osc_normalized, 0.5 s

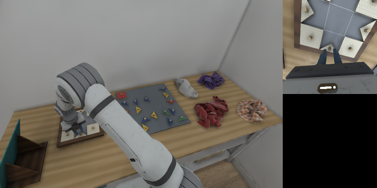R 526 358 859, 0 0 -100, 37 -93 0, 22. Base. Camera 3 126 1577, 70 -21 -68, -29 -96 0

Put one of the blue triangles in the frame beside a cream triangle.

[-0.052, -0.492, 0.098, 0.002, -0.002, -0.014, 0.61, 0.000, 0.000, 0.000]
